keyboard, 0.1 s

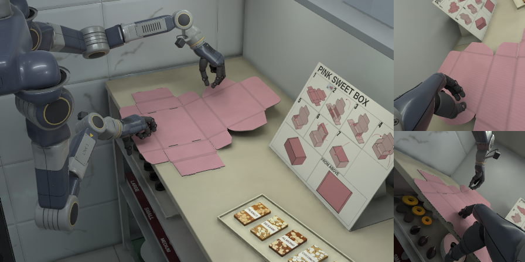R -184 991 1508, 29 91 30, 64 -42 65, 94, tips 15 -8 124, 24 101 125, 6 102 125, -10 40 66, -21 39 60. L 45 895 1716, -4 100 0, -95 -4 30, 8, tips 15 -35 125, 24 -58 125, 6 -58 125, -10 -40 66, -21 -39 59. Base. Camera 984, 0 54 84, 100 0 0

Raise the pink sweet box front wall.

R> f2 x1 L> d3 r2 w6 q4
